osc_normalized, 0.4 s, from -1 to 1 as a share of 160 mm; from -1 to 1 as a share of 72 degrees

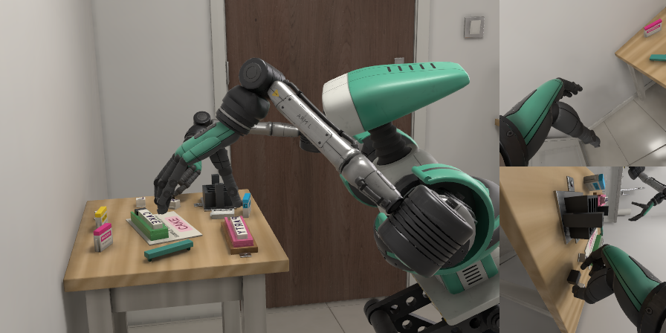R 645 -401 30, 66 25 -71, -35 94 0, 23, tips 15 21 124, 15 74 126, 6 44 74, -10 40 66, -21 39 59. L 547 281 200, 0 1 -100, -100 1 0, 96, tips 15 12 123, 21 -106 124, 4 -106 125, -13 -107 122, -28 -104 102. Camera 508 1273 501, -4 -97 -24, -100 5 -3

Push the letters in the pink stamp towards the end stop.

[0.002, -0.002, -0.086, 0.000, 0.000, 0.000, 0.67, -0.001, 0.026, 0.006, 0.001, -0.041, -0.006, 0.000, 0.000, 0.000, 0.000, 0.000, 0.000, 0.000, 0.000, 0.000, 0.000, 0.000, 0.000, 0.000, 0.000, 0.000, -1.00, 0.000, 0.000, 0.000, 0.000, 0.000, 0.000, 0.000, 0.000, 0.000, 0.000, 0.000, 0.000, 0.000, 0.000, 0.000]
